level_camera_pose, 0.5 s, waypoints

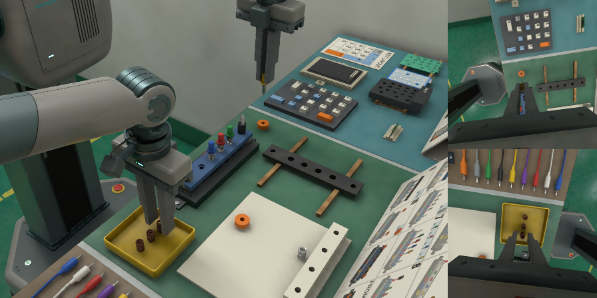R -112 591 523, 0 100 0, -81 -1 59, 29. L 89 473 831, 0 100 0, 80 0 -59, 10. Base. Camera 622, 0 63 77, 100 0 0
R472648381500600500419499559029 L522618458500600500580500441010 B500500500

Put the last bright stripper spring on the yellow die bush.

R482640378500600501408499539029 L522618458500600500580500441000
